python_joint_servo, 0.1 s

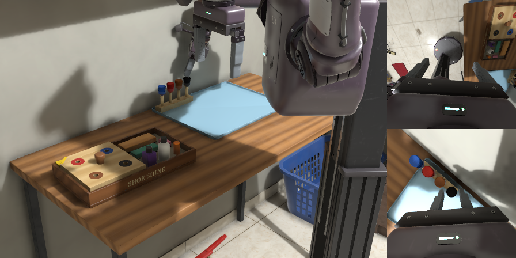R joints 107 117 -110 91 -67 0 66, 303 -643 127, 34 -2 -94, -5 -100 0, 37. L joints 163 43 -107 136 -75 61 -145, 271 130 418, 0 0 -100, 52 -85 0, 110. Torso joints 762. Base. Camera 366 1067 734, -5 -89 -44, -100 5 1
right.servo_j([1.863, 2.047, -1.917, 1.589, -1.169, 0.000, 1.159])
right.gripper.move(0.037)
left.servo_j([2.840, 0.750, -1.867, 2.369, -1.304, 1.057, -2.534])
left.gripper.move(0.110)
torso.move(0.762)
base.move(0.000, 0.000, 0.000)

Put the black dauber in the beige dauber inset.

right.servo_j([1.863, 2.051, -1.917, 1.597, -1.168, -0.002, 1.163])
